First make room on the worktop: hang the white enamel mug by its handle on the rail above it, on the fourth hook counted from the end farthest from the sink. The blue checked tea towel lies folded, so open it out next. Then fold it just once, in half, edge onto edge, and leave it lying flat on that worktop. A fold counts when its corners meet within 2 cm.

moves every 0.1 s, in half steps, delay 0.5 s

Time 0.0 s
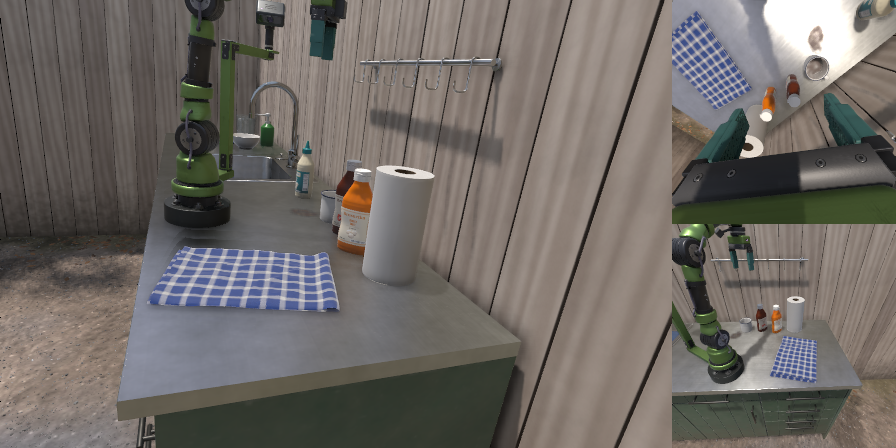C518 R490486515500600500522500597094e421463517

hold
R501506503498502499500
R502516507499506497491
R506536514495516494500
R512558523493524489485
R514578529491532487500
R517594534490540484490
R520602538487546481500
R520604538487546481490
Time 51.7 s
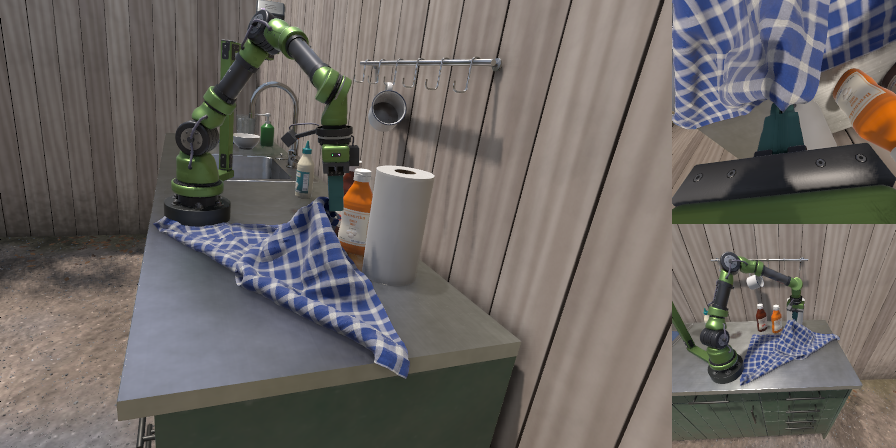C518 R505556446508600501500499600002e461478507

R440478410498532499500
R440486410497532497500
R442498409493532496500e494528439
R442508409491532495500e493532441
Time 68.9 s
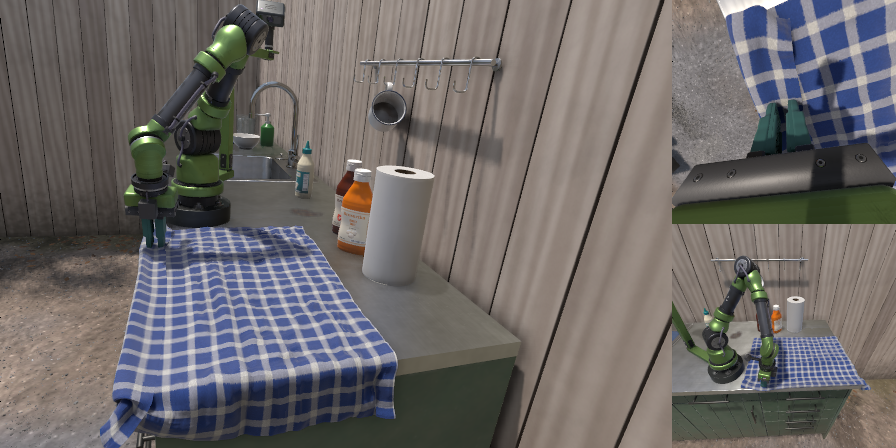C518 R408594462497598517598500517012e449479483

R562446482490490497517e512474583
R584450478486488498500e518482589
R598452476486488498520e518488589
R597458478487488496500e516496576
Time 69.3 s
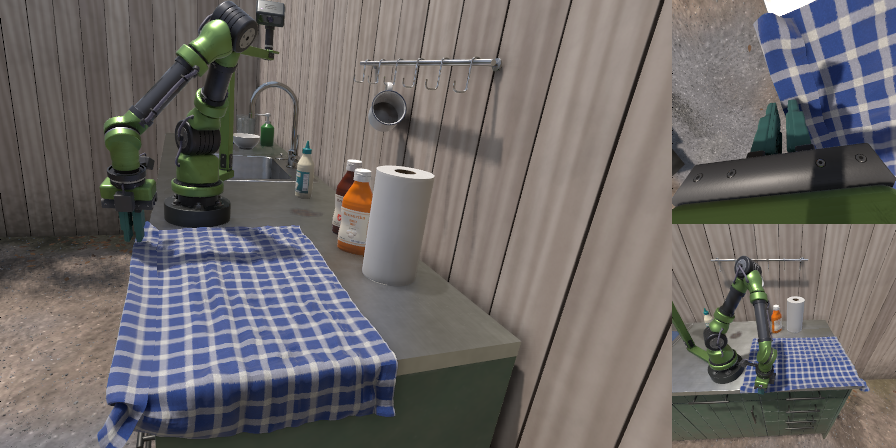C518 R400587459497598517598500518012e445475487

R586464480487488494500e515500559
R560474487491492495500e511502539
R538484491494496498500
R518494495498498499500
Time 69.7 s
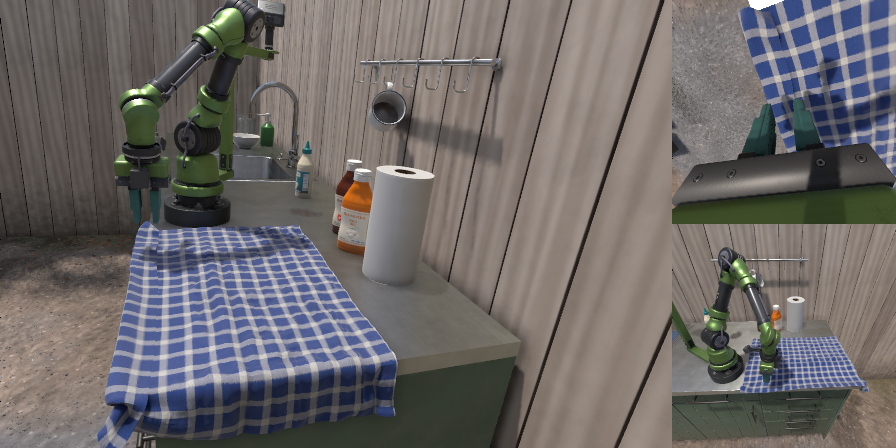C518 R414575455498600509597500525036e449471506

R504498499500498500503
R500500500
hold
hold
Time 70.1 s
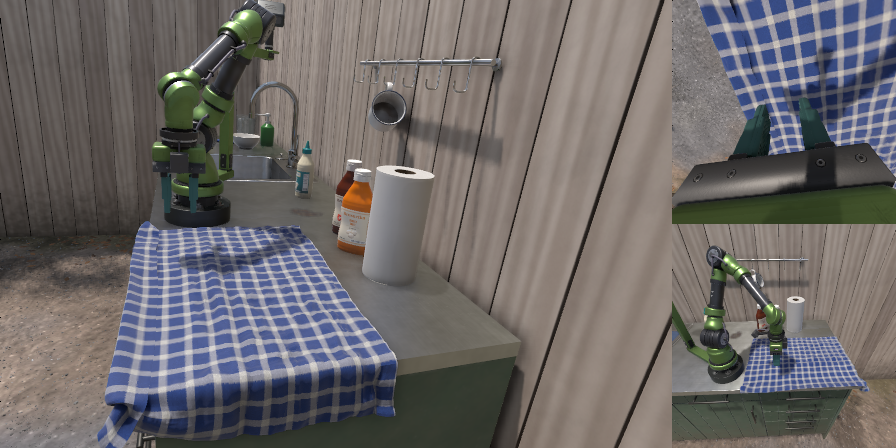C518 R431568451500600500595500532037e452472515

hold
hold
hold
R494512500500500500496
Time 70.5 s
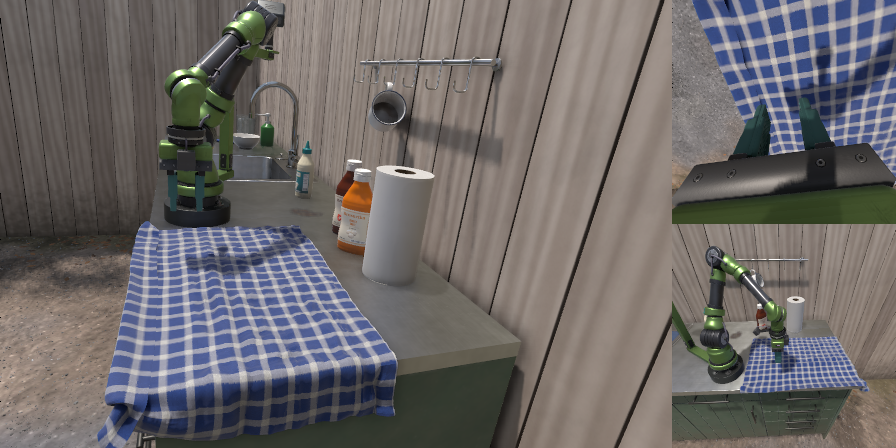C518 R432567451500600500594500533037e452472515

R487528500
R475550499500500500494
R466568496500500500494
R460578494e499514420
R461580496500500500494e505522416
R468566496e503524428
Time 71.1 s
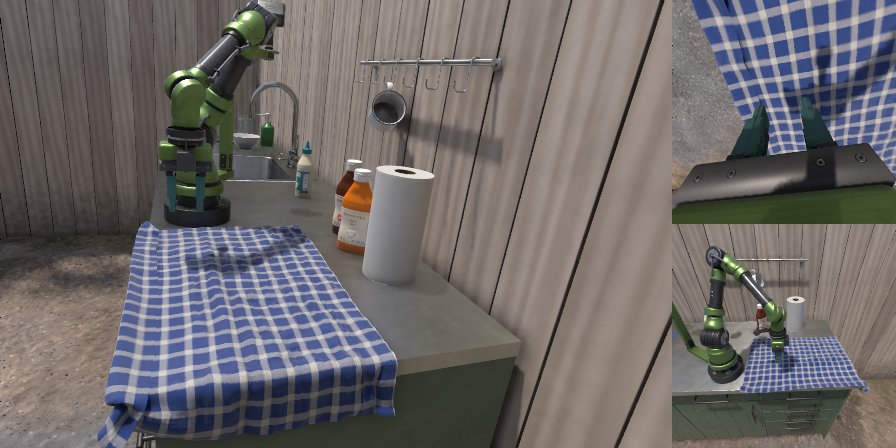C518 R431569451500600500594500533040e451471513

R475548494498500499494
R469528491
R458512487500500500494
R450504480
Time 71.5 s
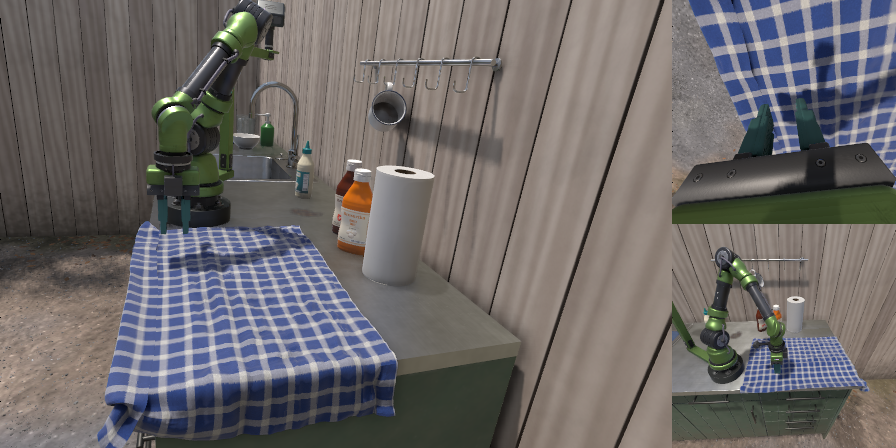C518 R423585450500600500594500533024e451474497

R446502479
R447506482
R448514484
R451526483
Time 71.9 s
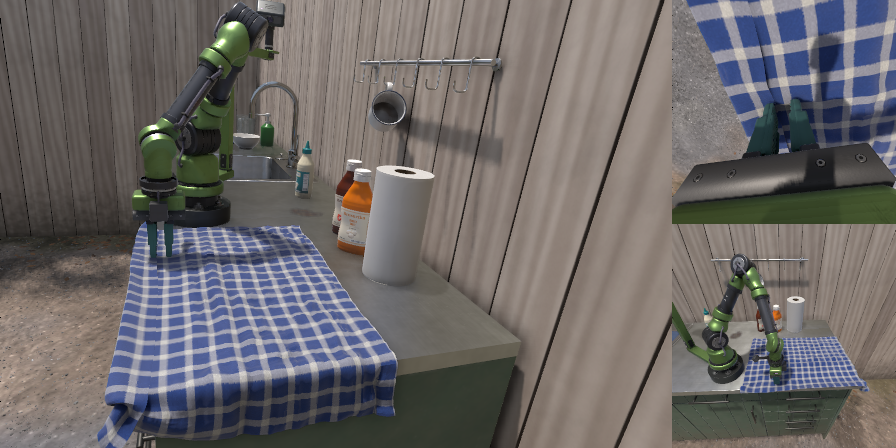C518 R416594448500600500594500533013e449477486

R451528483
R456504480
R461474477e490502493
R474450477e500490513
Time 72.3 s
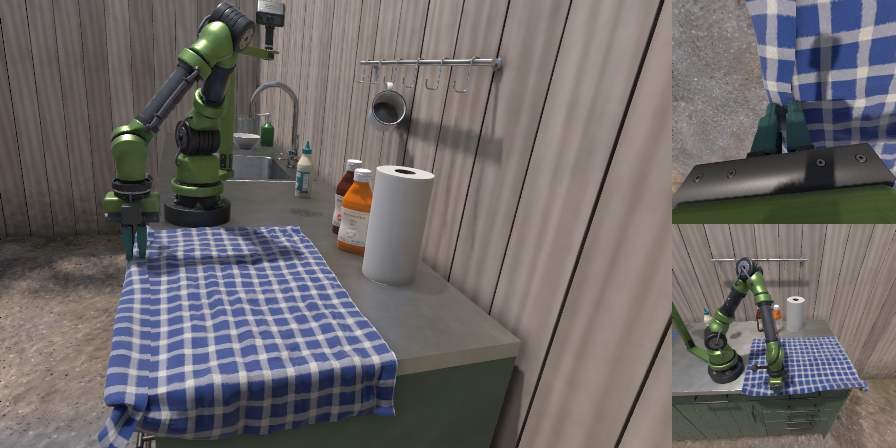C518 R405595444500600500594500533012e443480477

R489436480500502500512e506480529
R527434487e520472550
R564440495500500500525e536470568
R590446501e541474578
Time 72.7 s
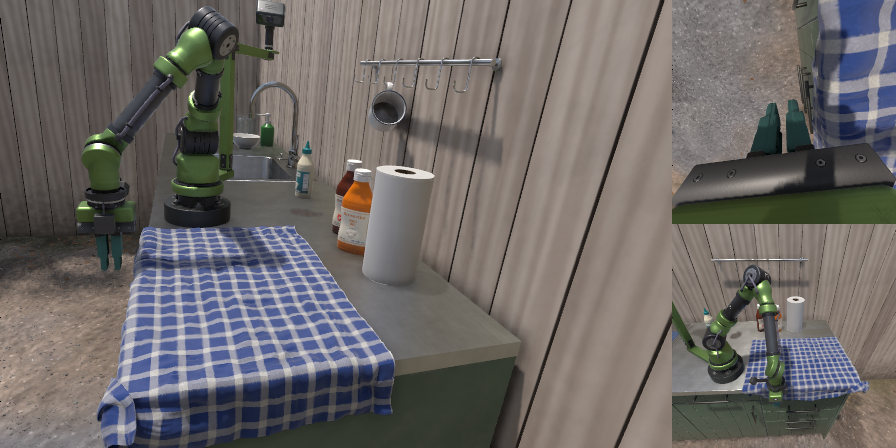C518 R395598440500600500594500533012e438483470

R599448503500500500524e540478581
R605456505
R607466506500500500507
R609478506
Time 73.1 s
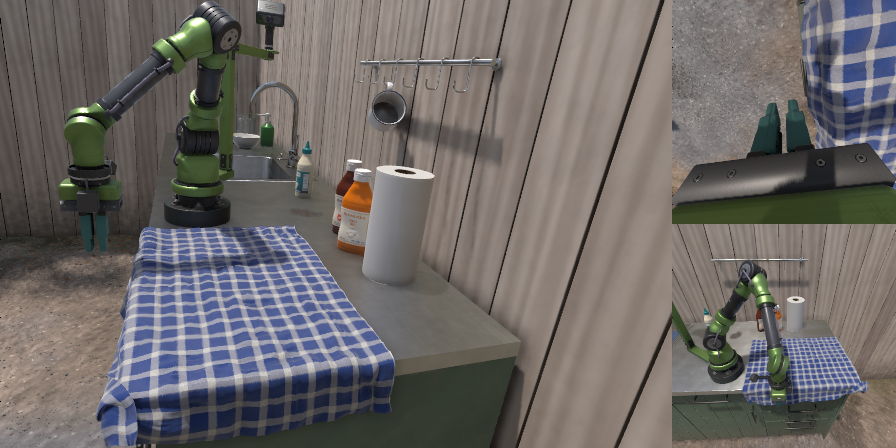C518 R397584436500600500595500533019e442477480

R612488510501500498508e540510548
R614500510
R614510510500500500507
R616512511
